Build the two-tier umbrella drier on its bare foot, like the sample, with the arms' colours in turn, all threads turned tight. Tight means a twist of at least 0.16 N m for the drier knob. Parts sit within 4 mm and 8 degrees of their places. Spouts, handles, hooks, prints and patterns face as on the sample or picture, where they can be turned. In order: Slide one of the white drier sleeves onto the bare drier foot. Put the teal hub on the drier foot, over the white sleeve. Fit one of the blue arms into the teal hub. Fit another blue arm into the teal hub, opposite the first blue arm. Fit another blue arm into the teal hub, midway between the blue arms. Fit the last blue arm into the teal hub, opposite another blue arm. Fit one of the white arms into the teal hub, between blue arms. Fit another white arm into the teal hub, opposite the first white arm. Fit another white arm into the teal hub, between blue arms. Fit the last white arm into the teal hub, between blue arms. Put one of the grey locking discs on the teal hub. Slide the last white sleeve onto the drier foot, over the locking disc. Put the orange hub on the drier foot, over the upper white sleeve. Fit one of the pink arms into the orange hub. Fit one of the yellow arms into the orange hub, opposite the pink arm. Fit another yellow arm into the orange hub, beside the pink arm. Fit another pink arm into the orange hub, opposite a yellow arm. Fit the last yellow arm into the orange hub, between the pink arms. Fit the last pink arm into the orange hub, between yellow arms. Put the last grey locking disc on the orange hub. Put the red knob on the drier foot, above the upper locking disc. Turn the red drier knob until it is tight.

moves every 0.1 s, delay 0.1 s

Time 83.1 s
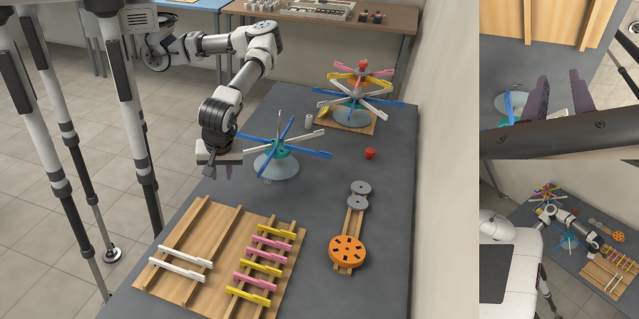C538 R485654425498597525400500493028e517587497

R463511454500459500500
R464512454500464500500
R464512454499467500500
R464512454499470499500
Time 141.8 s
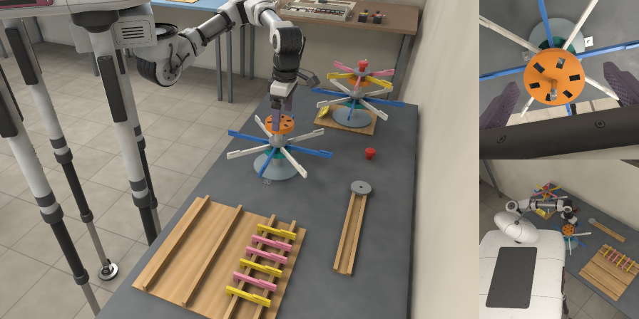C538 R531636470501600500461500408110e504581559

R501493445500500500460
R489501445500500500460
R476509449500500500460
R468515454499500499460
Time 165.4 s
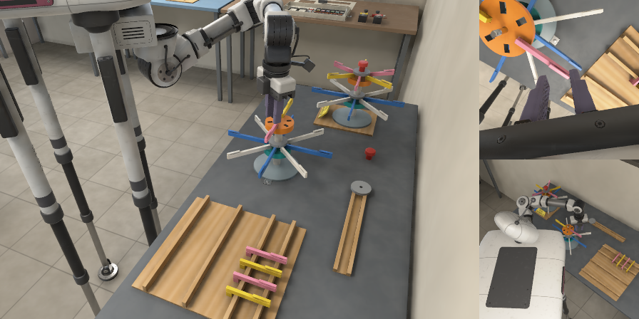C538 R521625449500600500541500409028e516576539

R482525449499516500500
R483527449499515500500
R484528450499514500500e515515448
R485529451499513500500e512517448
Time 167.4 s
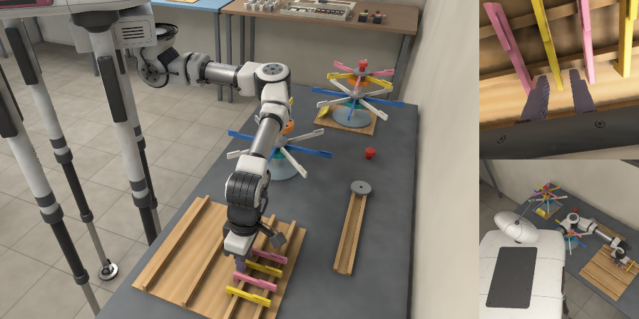C538 R501676375500600499461499408028e521604463

R500499500500500499472
hold
R500500500
hold
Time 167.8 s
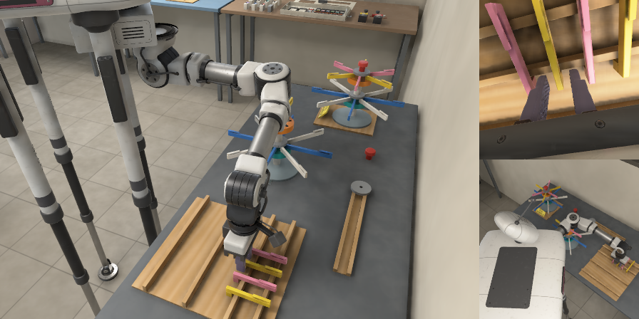C538 R501676375501600499461499408027e521603463

hold
hold
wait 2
R500495500
R500487500
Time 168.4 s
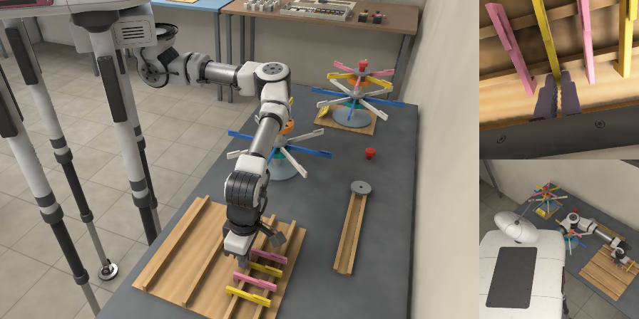C538 R501676375501600499461499408007e521604463

R501478505500509501500
R502473513500526501500
R503470527500539501500
R503471541501543500500
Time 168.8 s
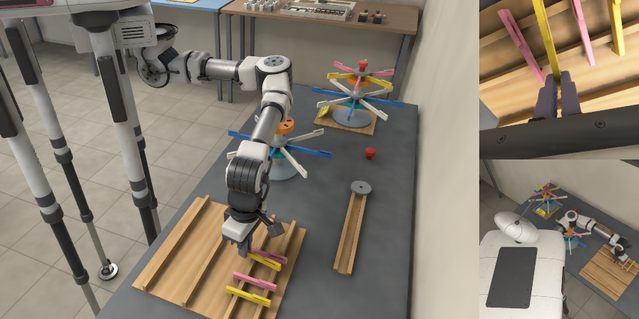C538 R502667378500600499441499419007e522600466

R503472551501541500500
R502474555501539501500e511489551
R502474556501538501500e509493554
R500474556501538500500
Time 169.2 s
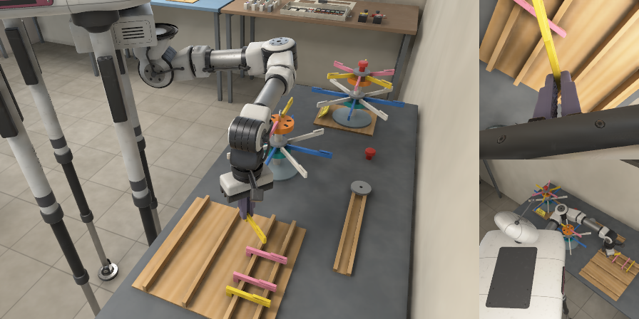C538 R503656399500600499407500463007e527594483

R498473555501539500500
R497473554502541500500
R498472554502543500500
R500470553502545500500
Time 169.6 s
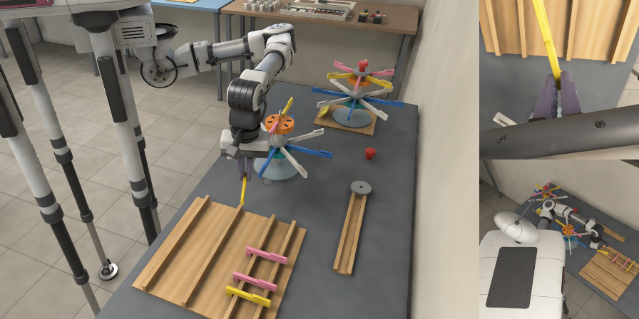C538 R503645420501600500402501517007e529591504

R504470553501546500500
R508472554501545500500e485495556
R514476555501541500500e477486560
R519480555502537500500e472484561
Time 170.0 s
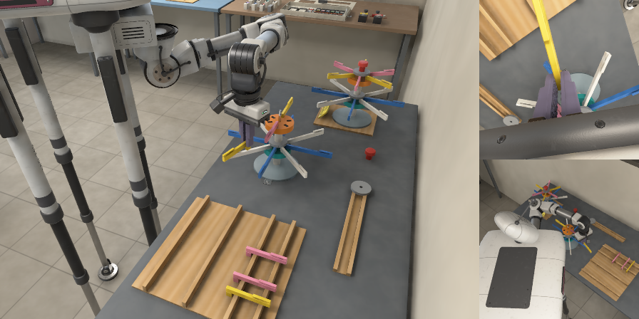C538 R505634442503600500430502572007e525589526

R523486554501532500500e466486560
R527491553501528500500e466497556
R527497549501525500500e466499549
R525503543501522500500e471506540
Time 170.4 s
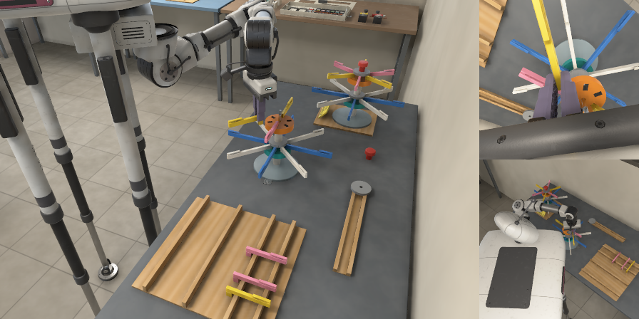C538 R514629463504600500467501594007e512585550

R518509531501517500500
R510514517500512500500
R504513505500507499500
hold
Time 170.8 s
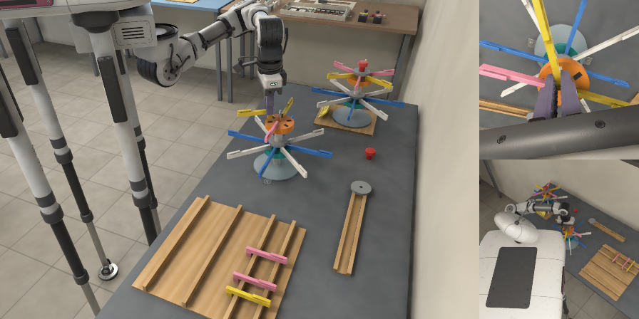C538 R521633474504600500488501599007e504589562

R500502500
hold
hold
R500502500
R501504500
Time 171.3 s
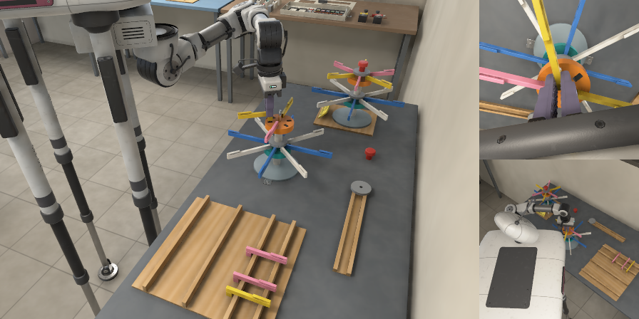C538 R521634474505600500489501599007e504590563

R501506500
R500507500
R500508500
R500507500
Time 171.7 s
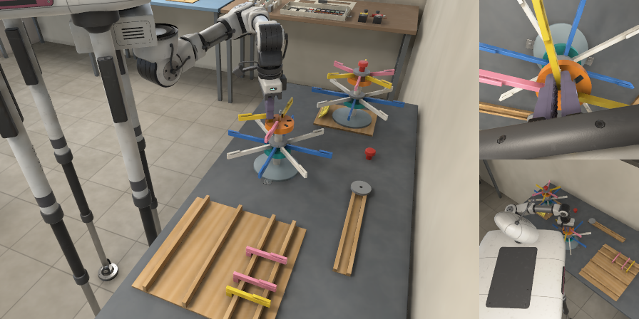C538 R521636474504600500489501599007e504591563

R501506500
hold
hold
hold
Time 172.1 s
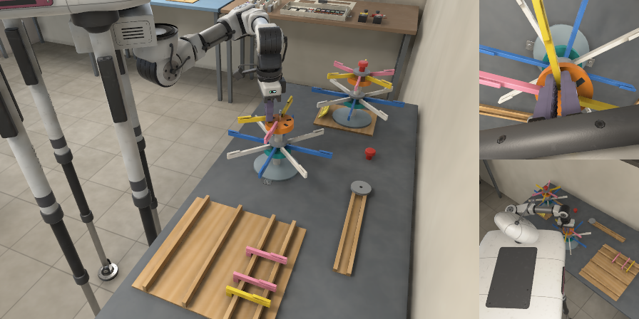C538 R521637474504600500489501599007e504592563

R500505500500500499500
R500507500500500497500
R500509500501500497500
R500509500501500497500
R500508500
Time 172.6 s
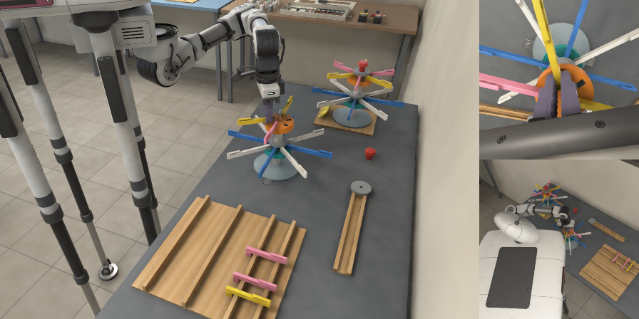C538 R521639474507600500489501599007e504592563

R500507500
hold
hold
R500502501
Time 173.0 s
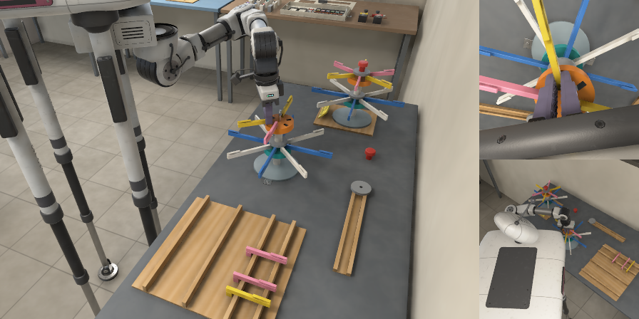C538 R521640474509600500489501599007e504592563

R500499501500500501500
R501498501500500505500
R501498500499500507513
R501498500499500506500
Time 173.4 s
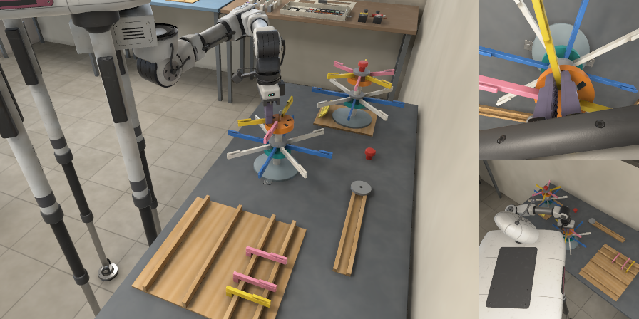C538 R521639474505600500489500599007e504592563

hold
hold
hold
hold
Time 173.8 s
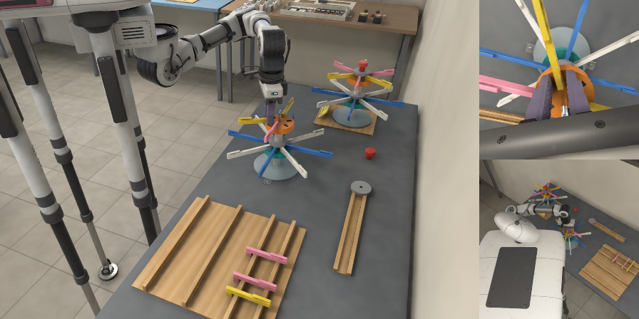C538 R521639474501600499489501599020e505593563

R500499500
R500493500
R500485498500498500500
R500478491500490500500
R500476481500480500500
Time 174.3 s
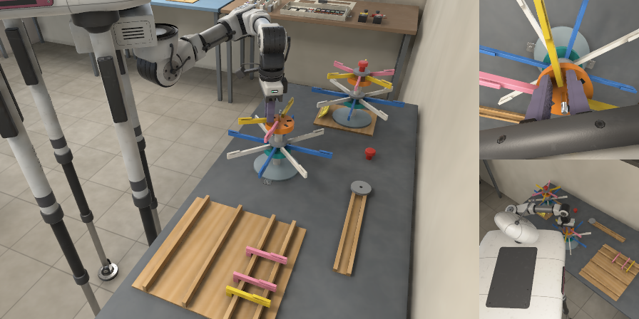C538 R521636474501600499488501599020e505592563

R501479466500471500500
R503485453500465500508
R504492445500462500500
R504498443500462500500
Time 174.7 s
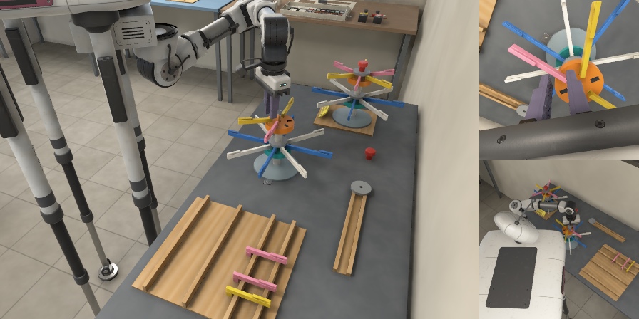C538 R522628462501600500454501589020e510581551

R505506444500461500500e525494446
R505513444499460500500e524503447
R503521446499460500500e520506449
R501525449499460499500e518513451
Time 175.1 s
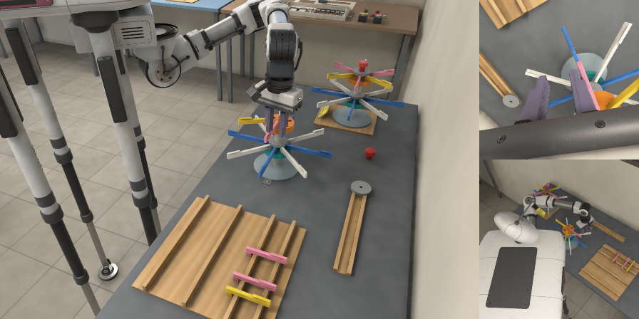C538 R523629439500600500415500553028e520576530

R497530451500461499500e516517452
R494533453499462500500
R489534454499463500500
R486533455499464500500
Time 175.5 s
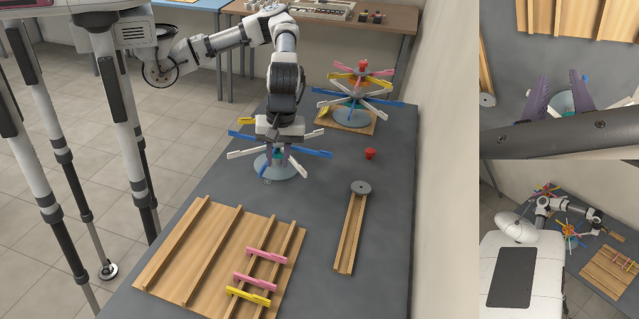C538 R522640419500600500400500501028e526580510

R482533456500466500500
R480532456500466499500
R478531457499465499500
R477530458499464500500
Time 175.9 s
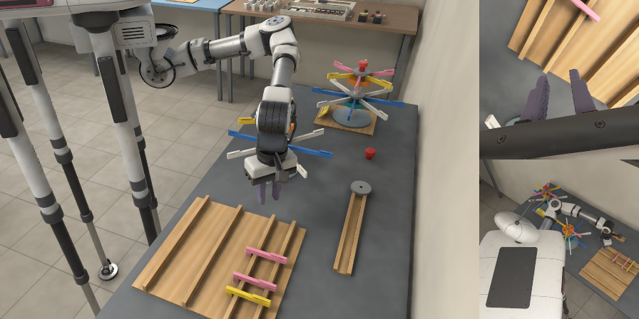C538 R515653401500600500411500454028e526583490

R479530463499462500500
R482529470500461500500
R488527482500470499500
R494526492499481500500
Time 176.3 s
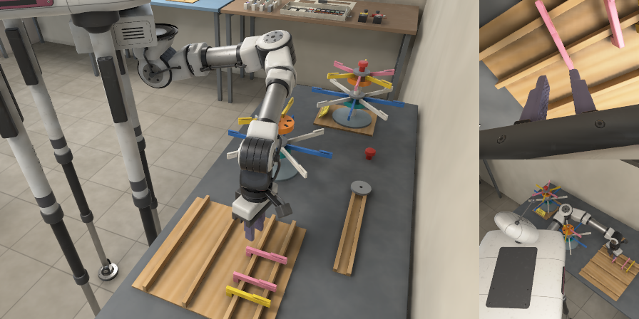C538 R507665386500600499445499416028e523588473

R499523498499491500500
R500520500
R500511500
R500504500
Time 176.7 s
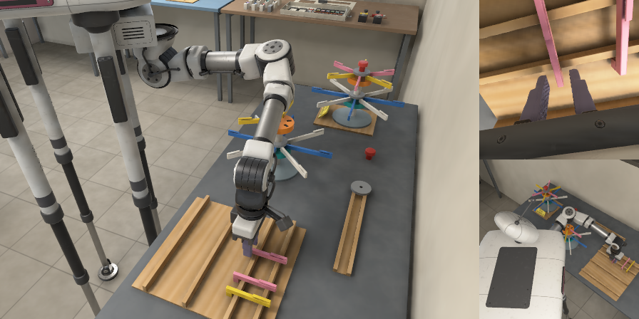C538 R505675384500600499461499408028e523592470

hold
hold
R500500500500500500472
hold
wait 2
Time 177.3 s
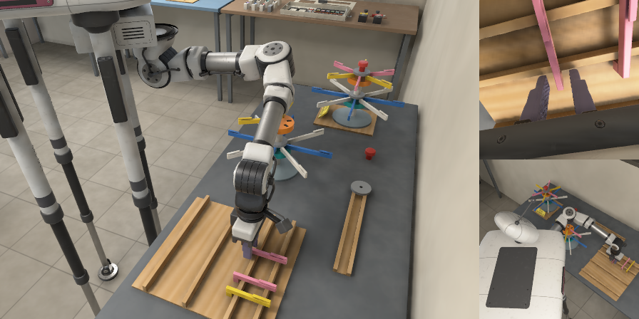C538 R505676384500600499461499408024e523593470

hold
hold
R500495500
R500488500
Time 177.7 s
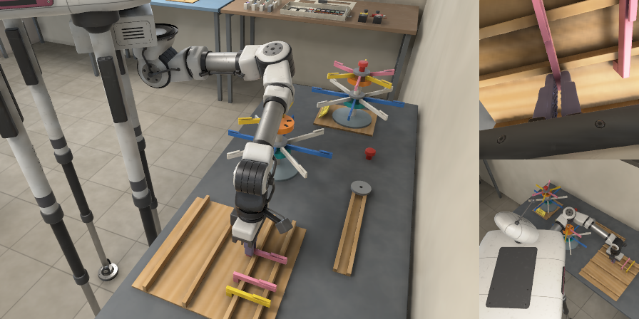C538 R505676384500600499461499408007e523593470

R502479505500499500500
R504472513500497500500
R508469526500495500500
R513468538501494500500
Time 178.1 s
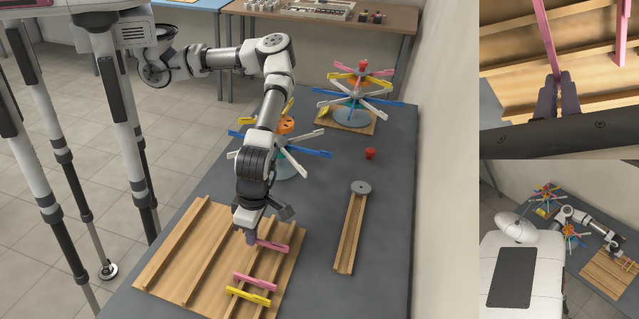C538 R506667387500600499464499407007e523588473

R517469545501494501500
R518470548501494501500
R520472548500494501500e503492554
R521471547500495500500e502500553
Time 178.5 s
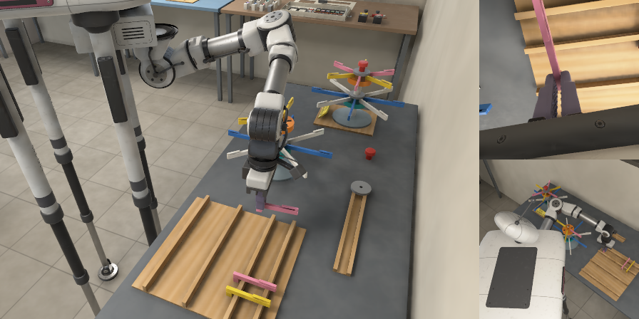C538 R513654405500600499471499404007e525579491

R523471546501495501500e499500552
R524471546501494501500e494495548
R524471545501494501500e494502547
R524471545501494500500e492504545
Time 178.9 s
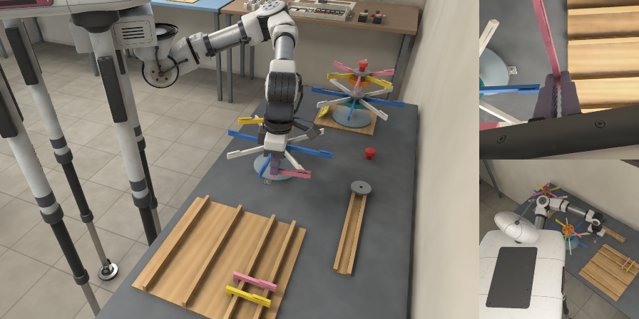C538 R522643424499600499479499402007e525578512

R523472546501494500500e488499544
R521473548500494500500
R519475550500494500500
R516480553501493501500
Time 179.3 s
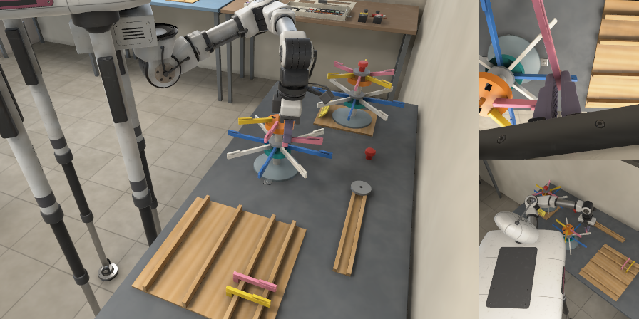C538 R531631443499600499487499401007e520578531

R513486555501493501500
R510491557501492501500
R507499553500490501500
R505508545500489501500e478509534
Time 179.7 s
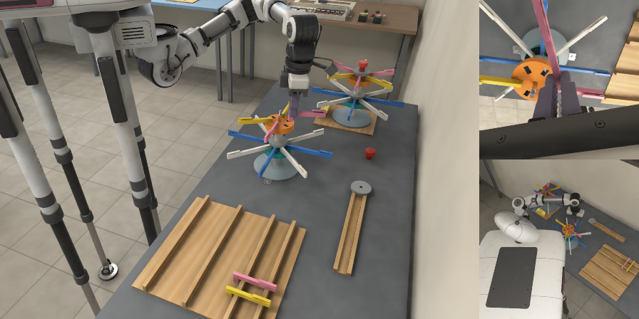C538 R537626465498600499498499400007e510576549

R502515531500490501500e485511524
R501518516501493500500
R500515506501496500500
R500508501
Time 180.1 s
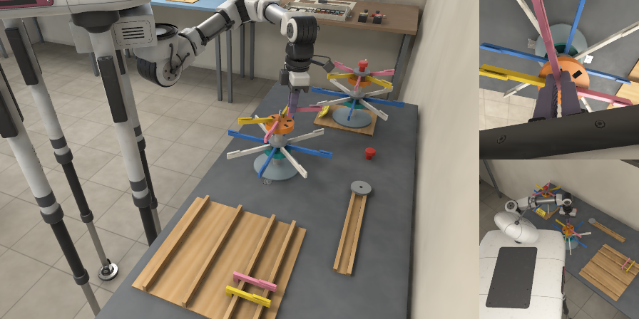C538 R538632476497600499510500401007e504580559

hold
hold
R501502499
R501504499500501500500
R501507499
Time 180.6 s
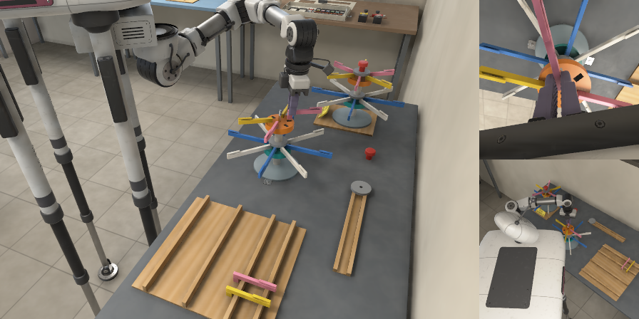C538 R538634476497600500511500401007e504580559

R500508500
R499508500
R499507500
hold
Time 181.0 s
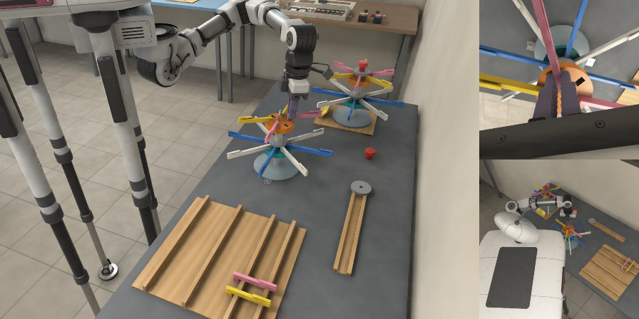C538 R538637476497600500510500400007e504582559

R500502500
hold
hold
R500493500
R501486500
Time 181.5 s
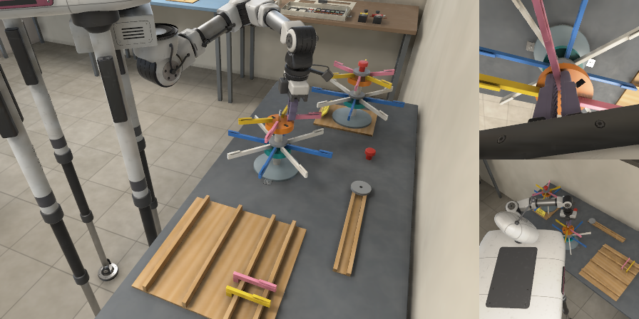C538 R538637476497600500510500400007e504582560

R501474500
R500467500
R500469500
R500479500
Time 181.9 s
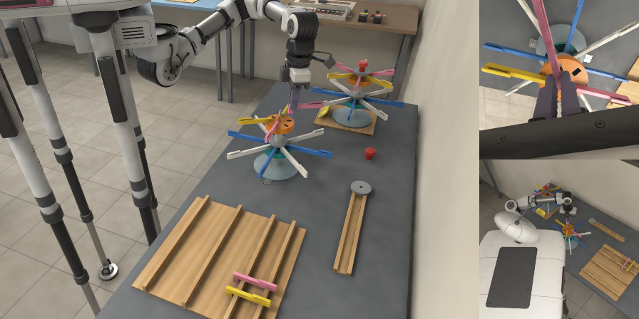C538 R538627476498600499510500400007e503578559

R500494500
R500506500
R500518500
R500524500
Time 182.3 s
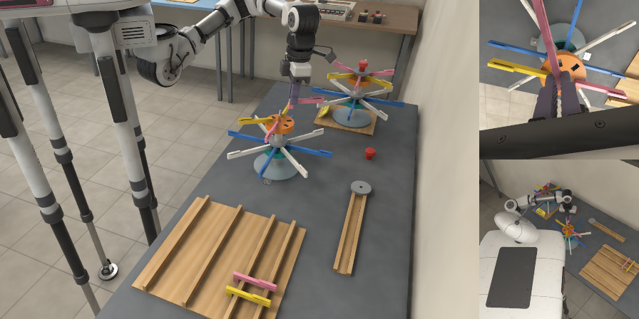C538 R538625476497600500510500400007e503576558

R500522500
R500515500
R500507500
hold
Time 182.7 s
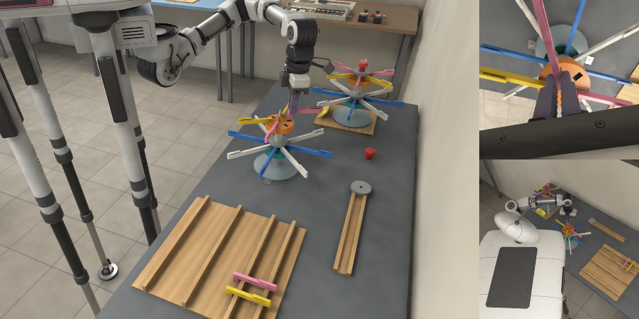C538 R538633476497600500510500400007e504579559

hold
R500500500
hold
R500501500
R500503500500499499500e500505503
R499506500
R499507500
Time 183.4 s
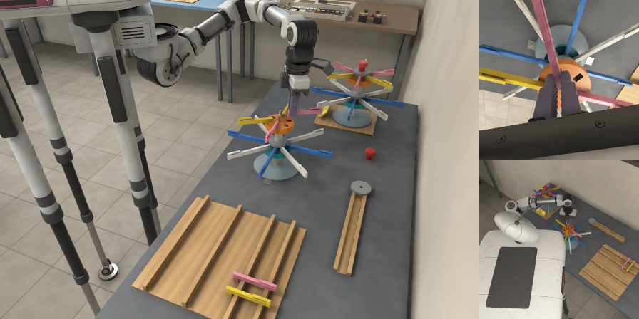C538 R538634476498600500510500401007e504580559

R500508500
R500508500
R500506500500500501500
R500504500
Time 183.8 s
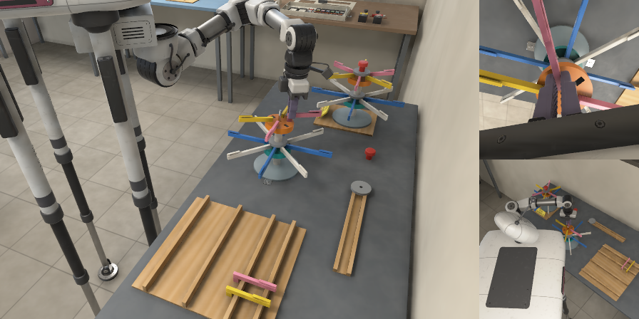C538 R538636476498600500511500401007e504582560

hold
hold
hold
R500505500499500501500
R501508500499500503500
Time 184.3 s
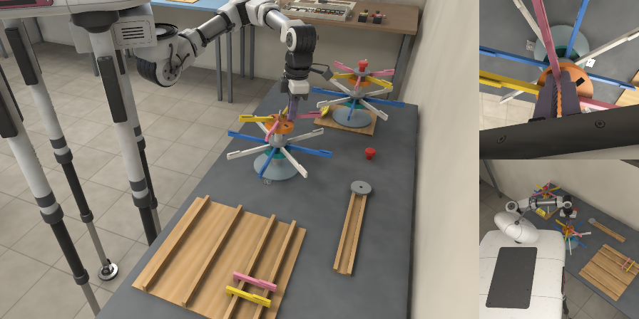C538 R538637476497600500511500401007e504582560

R501510500
R501510500500500503500
R500509500
R501507500
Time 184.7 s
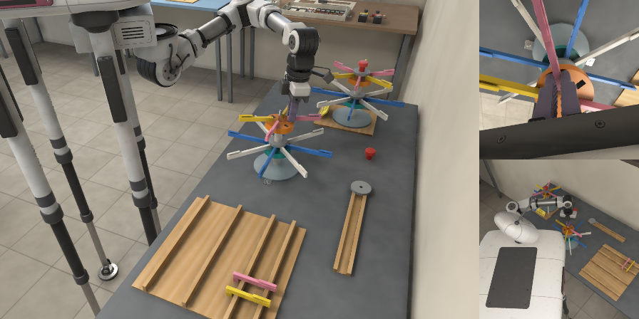C538 R538639476494600499511499401007e505584559

R501506500
hold
hold
R501502501
R501500501500500499500
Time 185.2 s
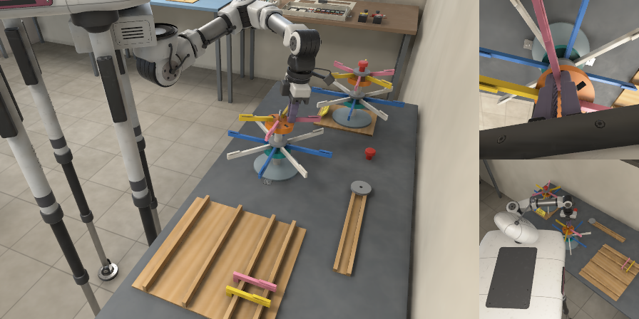C538 R538640476493600499511499401007e505584559

R500498500500500496500
R500498500501500493513
R500498500501500494500
hold
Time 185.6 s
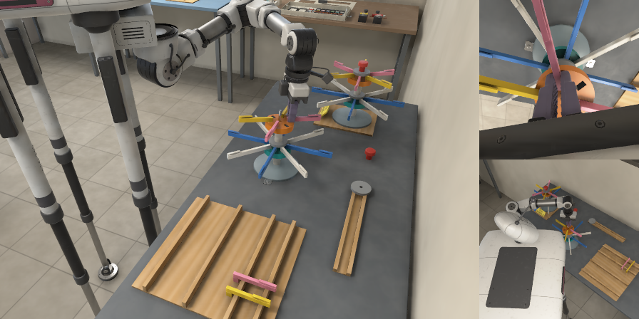C538 R538639476498600499511499401007e504583560

hold
hold
hold
R500499500
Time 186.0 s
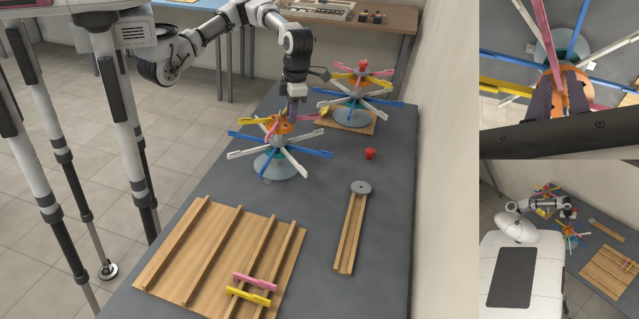C538 R538639476500600500511500401020e504582560

R500492500
R500483499
R499476493500503499500
R498475482500505500500
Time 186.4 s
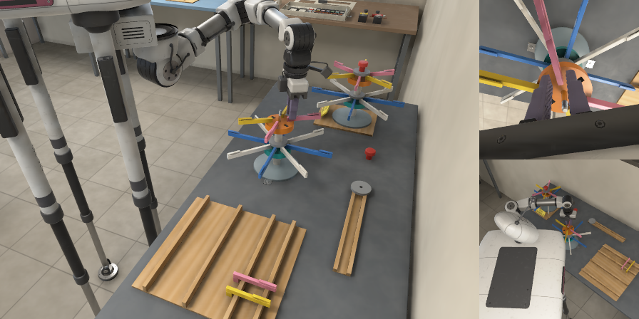C538 R538634476500600500511500401020e504581560

R496482465500507500500
R493491451500507500500
R490500444500508500500
R488506443500507500508
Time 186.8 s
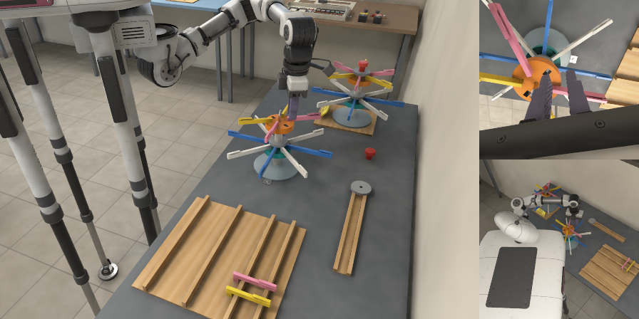C538 R535628460501600500501500400020e509576550

R485511444500507500500
R483515445499507500500e523506453
R481517446499507500500
R479519448499507500500
